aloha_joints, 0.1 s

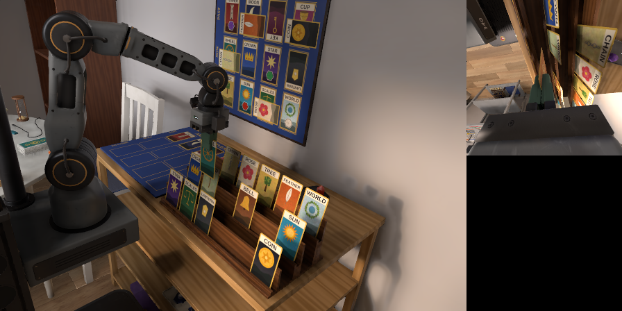R joints 25 0 112 -1 69 66, 382 -153 246, -3 -1 -100, 100 0 -3, 0. Torso joints 432. Base. Camera -162 -832 635, 62 65 -44, 75 -66 6
[0.433, 0.001, 1.962, -0.020, 1.205, 1.149, 0.00, 0.432, 0.000, 0.000, 0.000]

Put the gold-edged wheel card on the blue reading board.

[0.248, -0.046, 2.054, -0.010, 1.177, 1.330, 0.00, 0.432, 0.000, 0.000, -0.001]
